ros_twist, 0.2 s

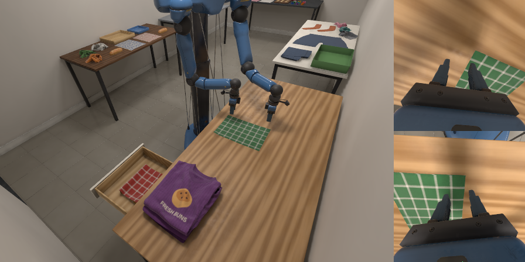R 367 7 872, 0 0 -100, -66 75 0, 45. L 569 178 873, 0 0 -100, 66 -75 0, 46. Base. Camera 1310 -771 1798, -65 33 -68, 48 88 -4

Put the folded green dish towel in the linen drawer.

right_twist: {linear: {x: 0.116, y: -0.108, z: 0.055}, angular: {x: 0.00, y: 0.01, z: 0.71}}
right_gripper: {position: 0.048}
left_twist: {linear: {x: -0.052, y: -0.008, z: 0.054}, angular: {x: 0.01, y: -0.02, z: 0.71}}
left_gripper: {position: 0.048}
cmd_vel: {linear: {x: 0.000, y: 0.000}, angular: {z: 0.00}}
